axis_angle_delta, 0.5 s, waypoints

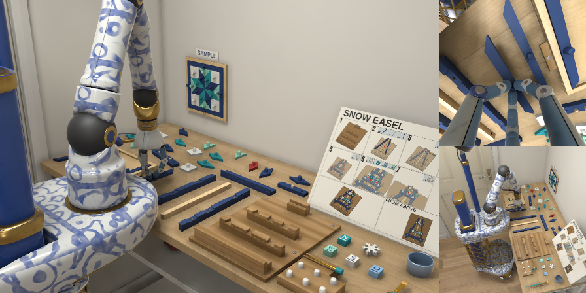R 339 153 47, 1 0 -100, 87 49 1, 8, tips 0 -11 146, 10 5 147, -11 6 146. Base. Camera -516 -963 696, 67 64 -37, 69 -72 0

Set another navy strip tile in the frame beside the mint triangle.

position: -2.8 6.0 4.7; rotation: 0.00 -0.01 1.00 27.6; gripper: 0.0; thumb: 0.0 0.6 -0.3; index: -1.0 -0.5 -0.5; middle: 0.8 -0.4 -0.4
base: 0.0 0.0 0.0
